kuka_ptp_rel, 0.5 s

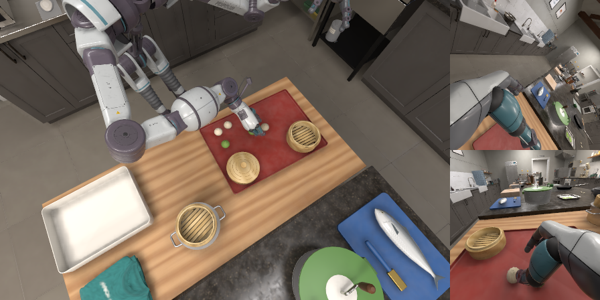R joints 108 36 -104 118 26 -80 148, 737 -13 71, 40 42 -81, 75 -66 3, 31, tips 21 23 153, 22 93 155, 8 54 93. L joints 66 43 3 110 69 -82 87, 753 321 429, 31 -90 -32, -87 -40 29, 119, tips 21 14 152, 30 -130 154, 6 -130 154. Torso joints 470. Base. Camera 897 -517 996, -23 31 -92, 81 59 0

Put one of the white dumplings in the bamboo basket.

R: PTP_REL {A1 -0.53, A2 -2.82, A3 0.25, A4 -1.09, A5 -0.05, A6 -1.54, A7 0.91}
L: PTP_REL {A1 0.25, A2 0.04, A3 -0.01, A4 -0.06, A5 0.06, A6 -0.07, A7 0.03}
SET_torso({t1 -1.2})
